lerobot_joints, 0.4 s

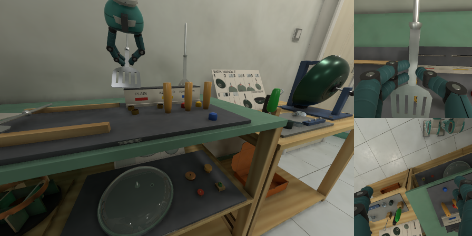R joints 169 98 -93 116 133 -116 -30, 329 -295 341, -1 0 -100, 0 100 -1, 126, tips 0 -75 146, 12 74 147, -12 74 147. L joints 150 57 -113 106 -101 76 6, 614 162 181, 56 29 -77, 33 -94 -11, 8, tips 0 13 145, 12 -13 146, -12 -13 146. Torso joints 356. Base. Camera 185 0 137, 94 0 -35, 0 -100 0
{"right_j1.pos": 169.4, "right_j2.pos": 98.3, "right_j3.pos": -92.9, "right_j4.pos": 116.0, "right_j5.pos": 133.2, "right_j6.pos": -115.6, "right_j7.pos": -30.1, "right_grip.pos": 100, "right_thumb_x.pos": 0.0, "right_thumb_y.pos": -74.9, "right_thumb_z.pos": 145.6, "right_index_x.pos": 11.5, "right_index_y.pos": 73.7, "right_index_z.pos": 146.7, "right_middle_x.pos": -11.5, "right_middle_y.pos": 73.7, "right_middle_z.pos": 146.7, "left_j1.pos": 150.5, "left_j2.pos": 57.1, "left_j3.pos": -113.0, "left_j4.pos": 105.8, "left_j5.pos": -101.1, "left_j6.pos": 76.0, "left_j7.pos": 6.3, "left_grip.pos": 7, "left_thumb_x.pos": 0.0, "left_thumb_y.pos": 12.5, "left_thumb_z.pos": 145.1, "left_index_x.pos": 11.5, "left_index_y.pos": -12.9, "left_index_z.pos": 146.4, "left_middle_x.pos": -11.5, "left_middle_y.pos": -13.0, "left_middle_z.pos": 146.3, "t1.pos": 356.4, "forward.pos": 0.0, "left.pos": 0.0, "turn_left.pos": 0.0}

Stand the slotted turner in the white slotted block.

{"right_j1.pos": 169.3, "right_j2.pos": 98.4, "right_j3.pos": -92.9, "right_j4.pos": 116.1, "right_j5.pos": 133.2, "right_j6.pos": -115.5, "right_j7.pos": -30.2, "right_grip.pos": 100, "right_thumb_x.pos": 0.0, "right_thumb_y.pos": -74.9, "right_thumb_z.pos": 145.6, "right_index_x.pos": 11.5, "right_index_y.pos": 73.6, "right_index_z.pos": 146.8, "right_middle_x.pos": -11.5, "right_middle_y.pos": 73.6, "right_middle_z.pos": 146.8, "left_j1.pos": 149.6, "left_j2.pos": 41.8, "left_j3.pos": -115.5, "left_j4.pos": 92.9, "left_j5.pos": -114.7, "left_j6.pos": 76.8, "left_j7.pos": 13.0, "left_grip.pos": 0, "left_thumb_x.pos": 0.0, "left_thumb_y.pos": -5.8, "left_thumb_z.pos": 136.4, "left_index_x.pos": 11.5, "left_index_y.pos": 1.1, "left_index_z.pos": 140.6, "left_middle_x.pos": -11.5, "left_middle_y.pos": 0.2, "left_middle_z.pos": 140.5, "t1.pos": 356.7, "forward.pos": 0.0, "left.pos": -0.1, "turn_left.pos": 0.0}
